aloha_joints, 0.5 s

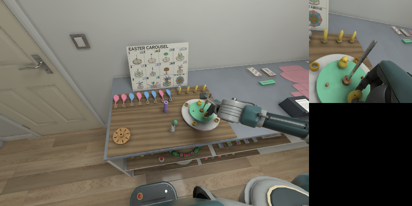R joints 67 90 -92 131 32 -66 108, 420 -350 97, 13 14 -98, 71 -71 0, 6, tips 15 32 124, 16 59 126, 7 45 62, -10 43 56, -22 42 51. Torso joints 754. Base. Camera 126 -17 619, 61 -9 -78, -15 -99 0
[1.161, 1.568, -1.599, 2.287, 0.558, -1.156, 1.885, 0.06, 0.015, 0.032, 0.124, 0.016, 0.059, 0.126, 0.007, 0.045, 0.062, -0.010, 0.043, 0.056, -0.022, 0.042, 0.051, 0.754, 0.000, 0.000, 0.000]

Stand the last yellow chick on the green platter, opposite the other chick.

[1.138, 1.563, -1.615, 2.270, 0.524, -1.130, 1.906, 0.00, 0.016, 0.043, 0.121, 0.018, 0.048, 0.122, 0.007, 0.045, 0.062, -0.010, 0.044, 0.056, -0.021, 0.042, 0.051, 0.754, 0.000, 0.000, 0.000]
